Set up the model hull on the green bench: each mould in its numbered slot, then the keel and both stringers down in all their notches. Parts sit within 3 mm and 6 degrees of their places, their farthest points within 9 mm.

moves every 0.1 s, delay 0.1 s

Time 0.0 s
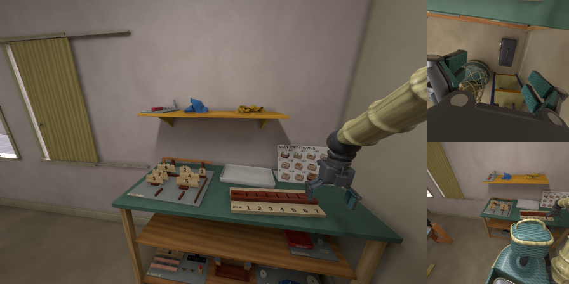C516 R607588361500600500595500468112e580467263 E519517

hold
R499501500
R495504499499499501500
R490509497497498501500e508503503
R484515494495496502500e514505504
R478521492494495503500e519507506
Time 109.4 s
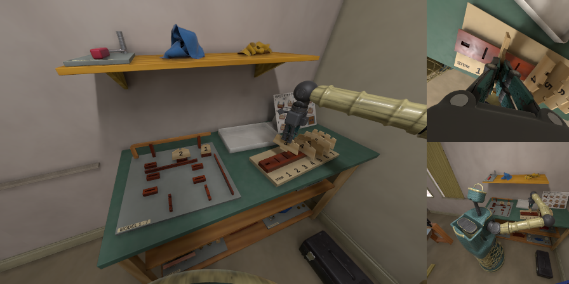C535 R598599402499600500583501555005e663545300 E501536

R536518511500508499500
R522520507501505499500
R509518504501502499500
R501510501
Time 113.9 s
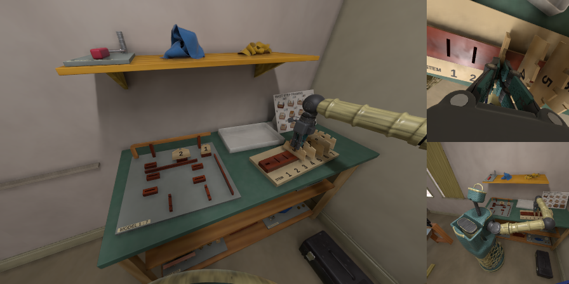C535 R614615407501600500590499544010e666551298 E501536

hold
hold
hold
R499497500
R500486499
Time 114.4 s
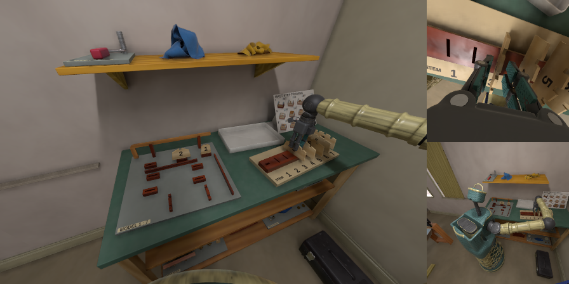C535 R614615407500600500590500544030e666551298 E501536

R497476499500499501500
R488470499500497501500
R476472499500495500500e493490507
R461478499500491499500e488489514
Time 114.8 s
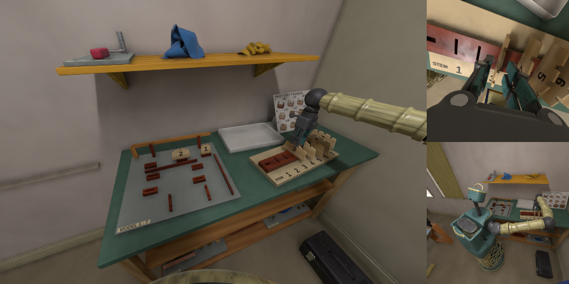C535 R612606407499600500589501546030e665548298 E501536

R450486499500487499500e484490520
R444492499500486500500e482491522
R444498499499486500506e481492523
R444500498500486500500e479492524
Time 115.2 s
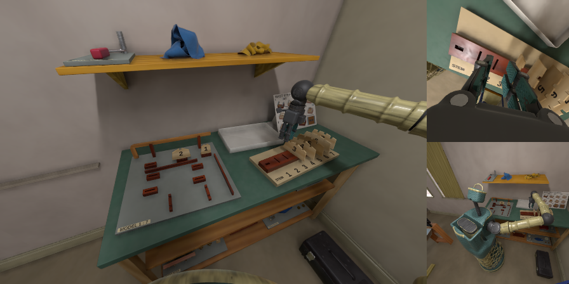C535 R593599406500600500580500560030e659543306 E501536

R444501498500486501500e478493524
R444501498500486501500e477495524
R443500499500485501500e474495526
R443500499500485500500e473495526
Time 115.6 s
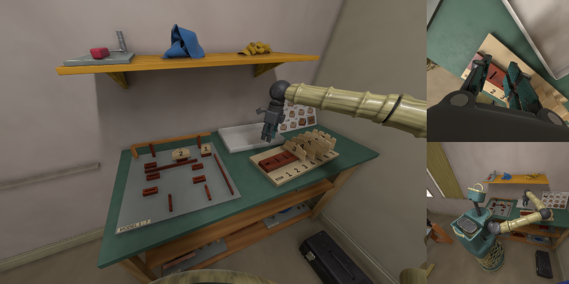C535 R569600406500600500565500576036e649540316 E501536

R444501499500486500500e471495526
R445501499500486500500e470495525
R444500499500486501500e468496525
R444500499500486501500e466497525
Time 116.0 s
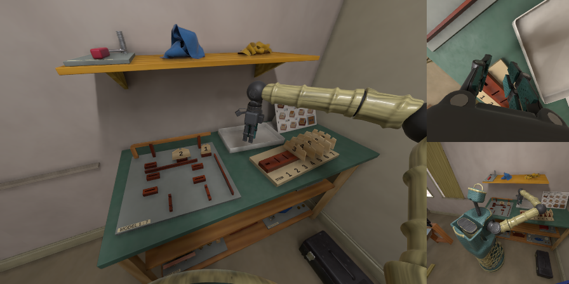C535 R544600405501600500547500588036e636538328 E501536

R444501499500486500500e464497524
R444500498500486500500e463498523
R443500498500486501500e462499522
R444501499501486501500e461499521
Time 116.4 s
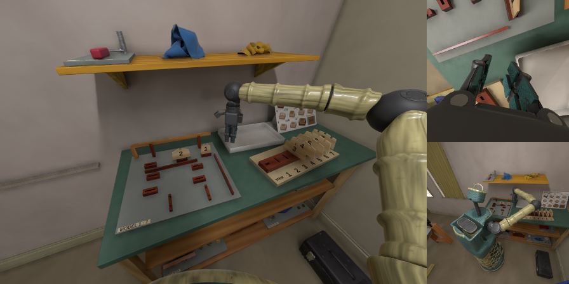C535 R520600404501600499527500596036e620536338 E501536

R444501499501486500500e459500520
R445501499500486500500e457501519
R444501498500486501500e456502518
R445501499500486501500e455502516
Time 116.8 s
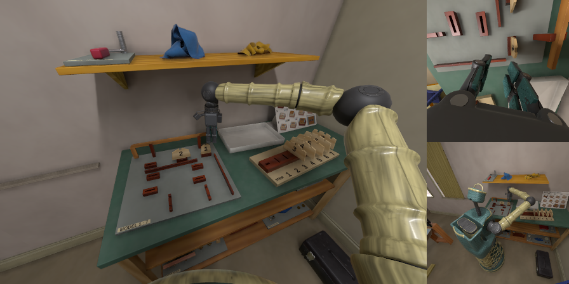C535 R495601404501600499506500600036e601536347 E501536

R445501499501486500500e454503514
R445503499501486500500e453505513
R446507498500486501500e455507511
R452514498500488501500e459511510
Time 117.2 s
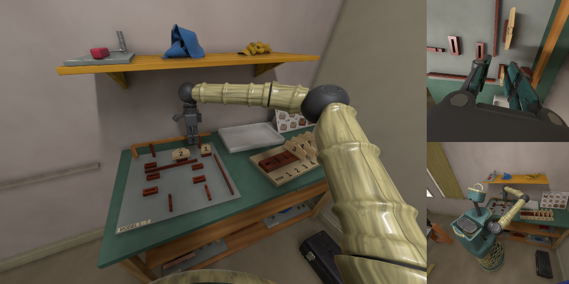C535 R471602403501600500484500599036e580538354 E501536

R462521499501490500500e467514508
R478522500501494500500
R491519500
R498510500
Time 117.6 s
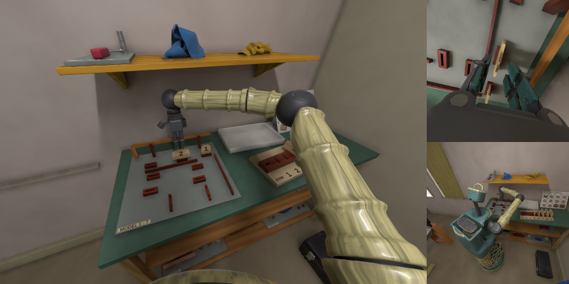C535 R455610402501600500470501595036e566543357 E501536

R500503500500500501500
hold
hold
hold
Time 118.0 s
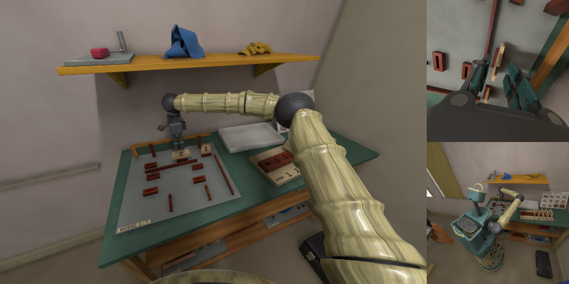C535 R454612402500600500469500595036e565544357 E501536

hold
R501499499
hold
R501500500
hold
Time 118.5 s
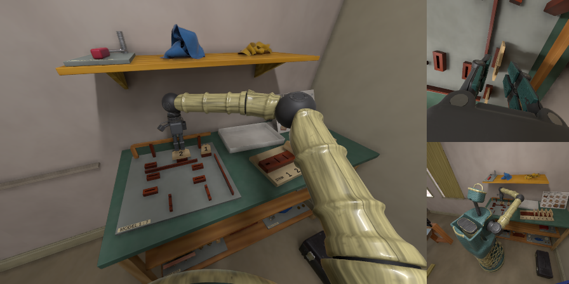C535 R454612402500600500469500595036e565544357 E501536

hold
hold
R500501500
R500503500
R500504500
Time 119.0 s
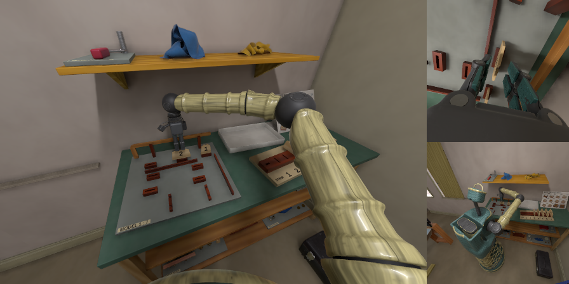C535 R454613403500600500470500595036e566544357 E501536

R500505500
R500506500
R500506500
R500505499e501505501
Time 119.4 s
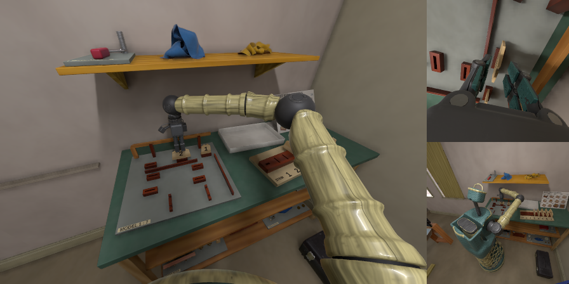C535 R454615403500600500470500595036e566545358 E501536

R500505499e501505501
R500506500e500504501
R499506500e500504501
R499506499
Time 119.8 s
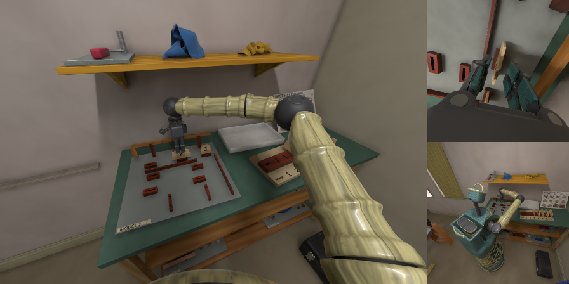C535 R454617403500600500470500595036e566546358 E501536

R500505500
R500505500
R500505500
R500504500501499500500
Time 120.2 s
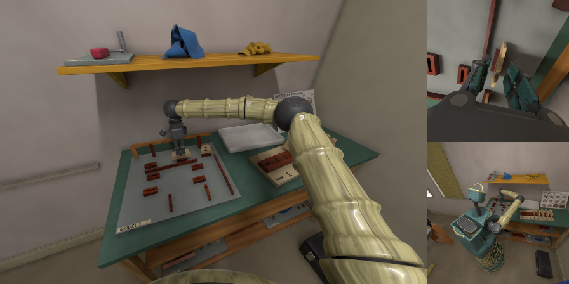C535 R454620403500600500469500595036e566548358 E501536

hold
R500499499500500500500
R500499499500500500464
R499500500500500500500
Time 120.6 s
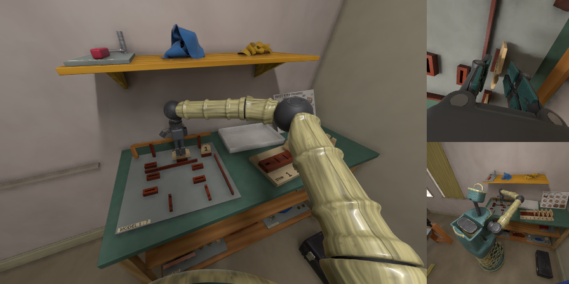C535 R454620402500600500469500595036e566548358 E501536

hold
hold
hold
hold
R500488500
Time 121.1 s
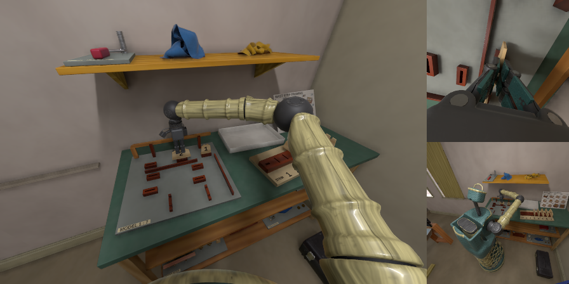C535 R454621403500600500469500595005e566548358 E501536

R502476500500501500500e503489497
R511469499500503500500e510486496
R523471498500506500500e522485494
R538477499500510500500e536486491
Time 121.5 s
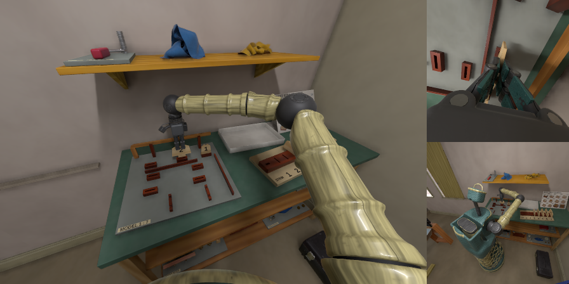C535 R456612403500600500471500596005e568544357 E501536

R549484499500514500500e544488489
R554490499499515500500e546491488
R555494499499515500500e547493486
R555497499499516499500e547496485
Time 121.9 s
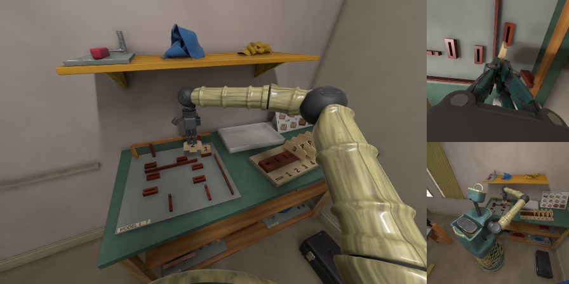C535 R475604402500600501489499599005e585538353 E501536

R556497498499516499500e546497483
R555496498500515499500e544498482
R554497498500515500500
R554497499499516500500
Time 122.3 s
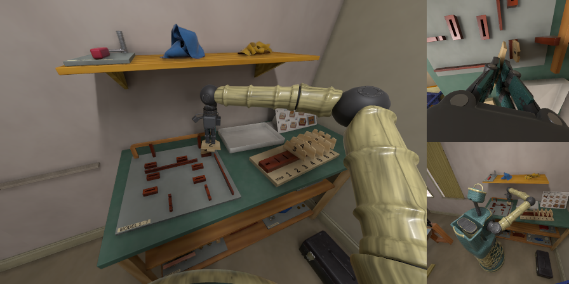C535 R499603402500600501512499599005e606537346 E501536

R554497499499515499500e540500478
R555497499500515499500e539502477
R555498499500515500500e538501475
R554497499500515500500e536502475
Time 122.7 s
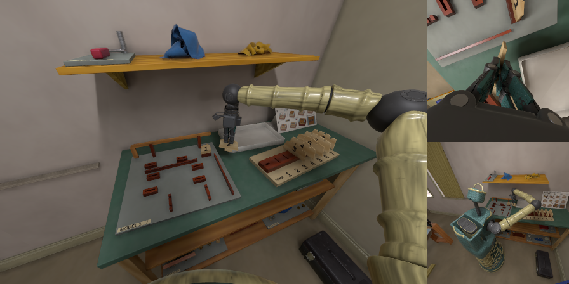C535 R524602401500600501535499594005e624536336 E501536

R554496499500516499500e534502474
R554497498499516499500e532503474
R553497498499515500500e531504473
R553497499500515500500e529504473
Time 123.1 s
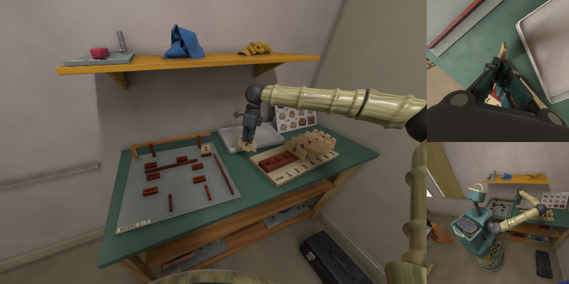C535 R548601401500600500556500583005e640538324 E501536

R554497499500515499500e527504473
R554497499500515499500e526506473
R554498499500515499500e525507473
R554500498500515499500e523508474
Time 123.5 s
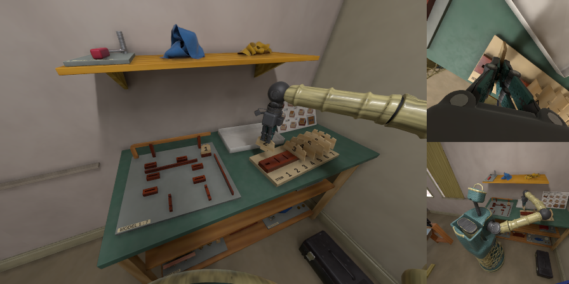C535 R571600401500600500574500568005e653540312 E501536

R552503498500515500500e521509475
R546511499500513500500e518512479
R538518500500511499500
R523521500500507499500
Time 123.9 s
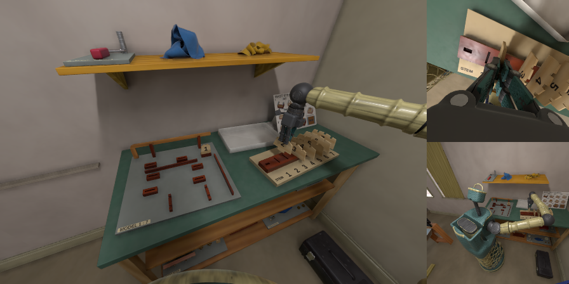C535 R594602401500600500586500550005e662545301 E501536

R509518500
R501510499
hold
hold
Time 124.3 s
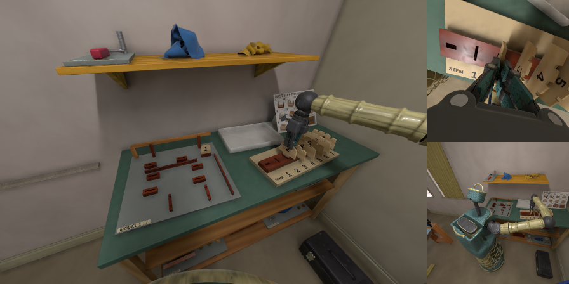C535 R601609400500600500589500545005e665547298 E501536

hold
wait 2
R499499500500501500500
R498499500
hold
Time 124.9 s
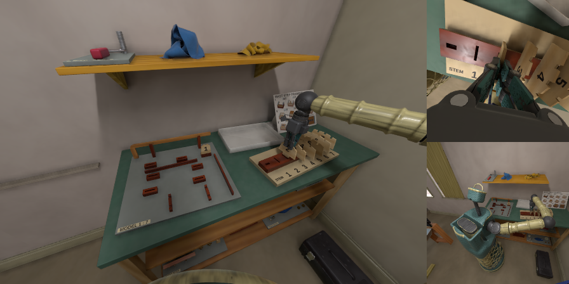C535 R600609400500600500590500544005e665547298 E501536

hold
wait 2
R500501500
R500503500500499500500
R499505499
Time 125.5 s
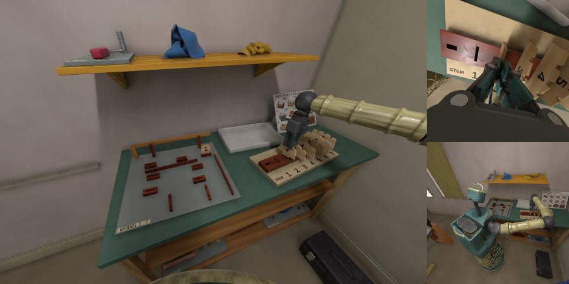C535 R600610401500600500590500544005e665547299 E501536

R499505499
R499504500
R499505500
R499506500
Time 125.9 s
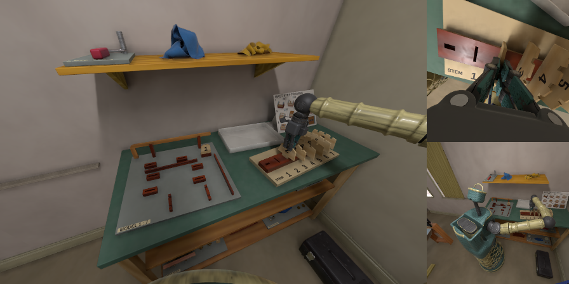C535 R600612400500600500589500545005e665548299 E501536

R499506500
R499506500
R499506500e501506501
R499507500
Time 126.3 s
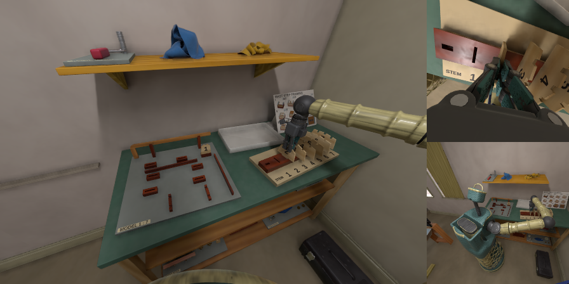C535 R600614401501600500589499545005e665548299 E501536

R499507500
R499507500
R499509500
R500512500
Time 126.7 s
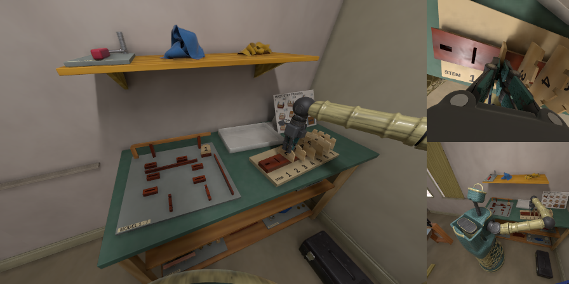C535 R600615401501600500589499545005e665550300 E501536

R500513500
R500501501
hold
hold
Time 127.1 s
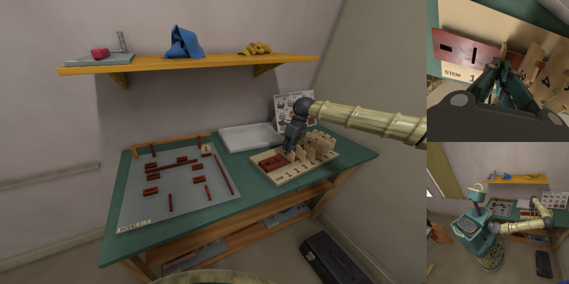C535 R600615401500600500589500545005e665549299 E501536

hold
R499501500
hold
R500500500
hold
